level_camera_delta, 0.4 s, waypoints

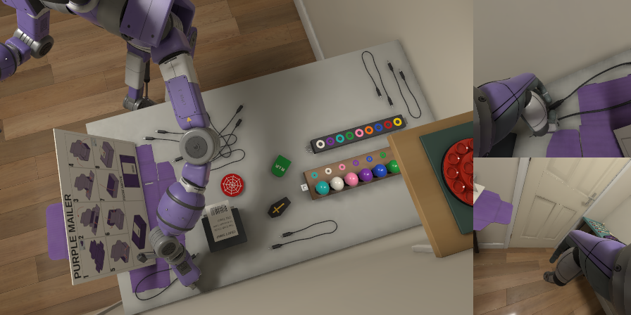R -767 1066 326, 5 100 -8, -34 -6 -94, 12, tips 15 28 124, 15 66 126, 6 44 75, -10 40 66. L -150 1182 -97, 0 100 0, -55 0 84, 10, tips 17 -29 106, 17 -65 107, 6 -43 74, -10 -40 66. Base. Camera 1181, 1 97 23, 100 -1 0

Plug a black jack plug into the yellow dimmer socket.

Rt500500500i499501500m500500500r500500500 L500506500500500500501t500501499i500500500m500500500r500500501 B500500500
